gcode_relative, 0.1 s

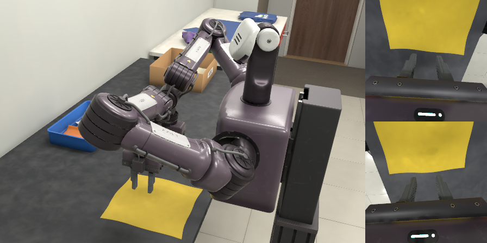R 331 -112 129, 0 0 -100, 100 0 0, 38. L 331 89 130, 0 0 -100, -100 -1 0, 39. Base. Camera -37 994 845, 25 -86 -45, -95 -30 6

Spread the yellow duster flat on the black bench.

T1 G91 G1 X0.2 Y-0.5 Z-5.3
T2 G91 G1 X-0.6 Y0.5 Z-5.3
